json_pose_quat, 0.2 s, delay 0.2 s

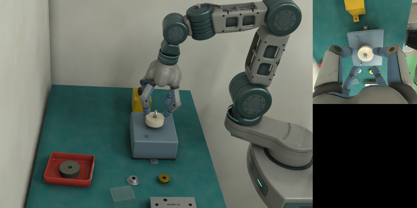R 482 -105 157, 8 -2 -100, -63 77 -6, 65, tips 0 -42 157, 42 0 158, 0 42 158, -42 0 157. Base. Camera 681 956 870, -15 -82 -55, -99 11 11
{"arm": {"position": [0.482, -0.105, 0.157], "rotation": [0.032, -0.336, 0.941, -0.021], "gripper": 0.065, "thumb": [0.000, -0.042, 0.157], "index": [0.042, 0.000, 0.158], "middle": [0.000, 0.042, 0.158], "ring": [-0.042, 0.000, 0.157]}, "base": [0.000, 0.000, 0.000]}

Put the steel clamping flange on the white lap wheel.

{"arm": {"position": [0.485, -0.100, 0.160], "rotation": [0.029, -0.340, 0.940, -0.020], "gripper": 0.061, "thumb": [0.000, -0.037, 0.157], "index": [0.036, 0.000, 0.158], "middle": [0.000, 0.036, 0.158], "ring": [-0.036, 0.000, 0.157]}}
